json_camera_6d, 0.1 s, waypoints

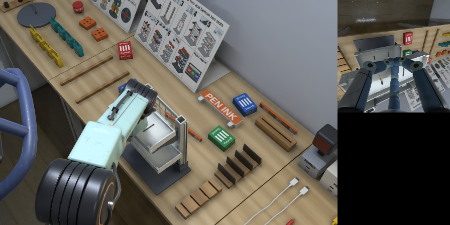R -118 44 1162, -18 30 94, -8 -95 29, 0, tips 0 -5 145, 5 2 145, -7 7 145. Base. Camera 2062, -1 -62 -79
{"arm": {"position": [-0.118, 0.044, 1.162], "rotation": [-0.979, 0.024, -0.200, -0.082, -0.954, 0.289], "gripper": 0.000, "thumb": [0.000, -0.005, 0.145], "index": [0.005, 0.002, 0.145], "middle": [-0.007, 0.007, 0.145]}, "base": [0.000, 0.000, 0.000]}

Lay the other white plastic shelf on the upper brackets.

{"arm": {"position": [-0.118, 0.043, 1.162], "rotation": [-0.980, 0.026, -0.198, -0.084, -0.954, 0.287], "gripper": 0.042, "thumb": [0.000, 0.023, 0.122], "index": [-0.030, -0.017, 0.109], "middle": [0.027, -0.015, 0.110]}, "base": [0.000, 0.000, 0.000]}
